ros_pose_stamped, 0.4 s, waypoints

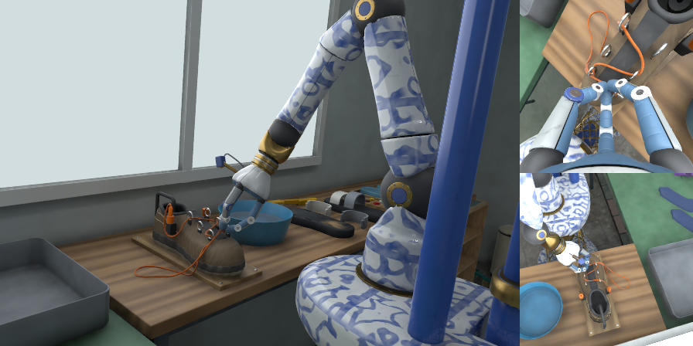R 427 114 107, 17 49 -85, 20 -87 -46, 0, tips 0 -5 147, 8 4 147, -9 4 146. Base. Camera -271 763 431, 67 -72 -20, -71 -69 9
pose: {position: {x: 0.4266, y: 0.1136, z: 0.1072}, orientation: {x: -0.960, y: -0.076, z: -0.106, w: 0.247}}
gripper: {position: 0.0003}
thumb: {thumb_x: 0.0000, thumb_y: -0.0052, thumb_z: 0.1466}
index: {index_x: 0.0084, index_y: 0.0043, index_z: 0.1468}
middle: {middle_x: -0.0087, middle_y: 0.0044, middle_z: 0.1465}
base: {forward: 0.0000, left: 0.0000, turn_left: 0.000}

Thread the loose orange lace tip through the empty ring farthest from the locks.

pose: {position: {x: 0.4272, y: 0.1128, z: 0.1032}, orientation: {x: -0.981, y: -0.077, z: -0.118, w: 0.137}}
thumb: {thumb_x: 0.0000, thumb_y: 0.0004, thumb_z: 0.1438}
index: {index_x: 0.0005, index_y: 0.0002, index_z: 0.1428}
middle: {middle_x: -0.0021, middle_y: 0.0014, middle_z: 0.1433}
base: {forward: -0.0001, left: 0.0000, turn_left: 0.000}
